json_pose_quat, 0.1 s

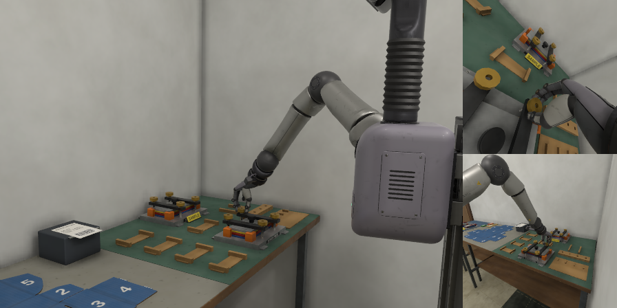R 490 -451 918, 0 0 -100, 87 -49 0, 20, tips 10 23 104, 22 55 105, 6 56 105, -9 36 47. Base. Camera 106 853 1307, 31 -94 -15, -95 -31 2
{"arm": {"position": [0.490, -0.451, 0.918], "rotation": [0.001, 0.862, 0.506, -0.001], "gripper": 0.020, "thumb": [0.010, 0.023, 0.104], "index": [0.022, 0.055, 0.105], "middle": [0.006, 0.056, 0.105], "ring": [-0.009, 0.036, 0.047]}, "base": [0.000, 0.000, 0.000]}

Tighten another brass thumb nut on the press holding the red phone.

{"arm": {"position": [0.490, -0.450, 0.920], "rotation": [0.000, 0.917, 0.398, -0.001], "gripper": 0.005, "thumb": [0.023, 0.051, 0.092], "index": [0.017, 0.039, 0.100], "middle": [0.004, 0.043, 0.099]}, "base": [0.000, 0.000, -0.001]}
